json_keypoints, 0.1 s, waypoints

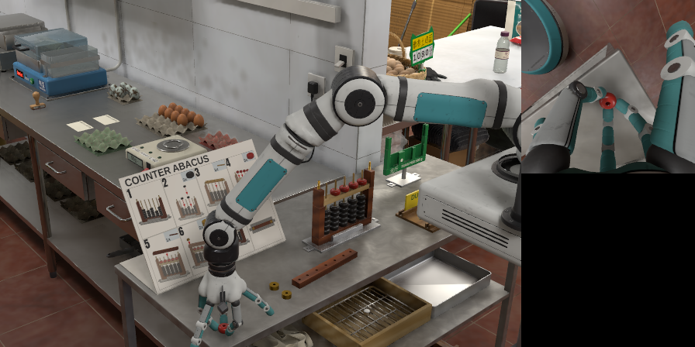R 460 486 14, 0 0 -100, 100 4 0, 22, tips 0 -19 146, 107 -35 134, 11 15 146, -12 16 146, -108 -35 133. Base. Camera -635 1212 987, 73 -55 -41, -61 -79 0
{"arm": {"points": [459.8, 486.5, 134.2, 438.6, 485.8, 14.2, 480.6, 487.2, 14.1], "thumb": [0.0, -18.5, 145.5], "index": [107.3, -35.0, 133.7], "middle": [11.3, 15.4, 145.9], "ring": [-11.5, 15.7, 145.9], "little": [-107.7, -34.9, 133.4]}, "base": [0.0, 0.0, 0.000]}

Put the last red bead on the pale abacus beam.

{"arm": {"points": [463.0, 475.9, 145.9, 449.1, 475.4, 25.9, 476.5, 476.4, 25.9], "thumb": [0.0, -11.5, 142.1], "index": [101.3, -33.0, 138.7], "middle": [7.2, 10.2, 143.1], "ring": [-7.5, 10.0, 143.1], "little": [-101.7, -32.9, 138.3]}, "base": [0.4, 0.1, 0.000]}
